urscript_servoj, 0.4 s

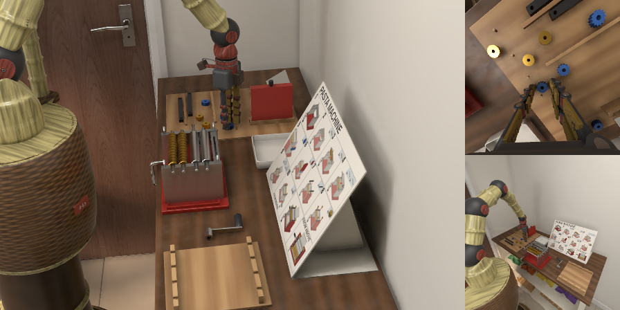R joints -54 33 31 81 1 35 54, 396 500 35, -1 0 -100, 2 100 0, 35. Torso joints 275. Base. Camera 1177 -1131 1026, -37 77 -52, 91 40 -5
servoj([-0.9343, 0.5828, 0.5398, 1.4094, 0.0169, 0.6055, 0.9393])
rq_move(187)
set_torso([0.275])
set_base([0.000, 0.000, 0.0000])

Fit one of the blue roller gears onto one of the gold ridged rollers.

servoj([-0.9336, 0.5878, 0.5443, 1.4088, 0.0172, 0.5939, 0.9382])
rq_move(177)
set_base([0.000, 0.000, 0.0001])
